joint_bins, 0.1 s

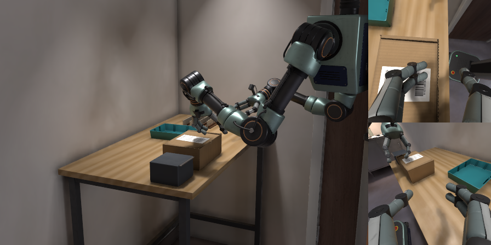R joints 12 8 95 69 -81 26, 539 -77 131, 27 87 -41, 95 -31 -5, 66, tips 0 -42 145, 12 40 146, -12 41 147. L joints 17 18 104 51 -109 33, 496 207 119, 8 -50 -86, -97 -25 6, 65, tips 0 70 145, 12 -13 145, -12 -11 143. Torso joints 723. Base. Camera -478 1472 537, 64 -73 -24, -76 -65 -1

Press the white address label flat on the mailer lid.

128 128 128 128 128 128 133 128 128 128 128 128 128 128 128 128 117 140 151 134 137 135 133 128 128 128 128 128 128 128 128 128 128 128 128 128
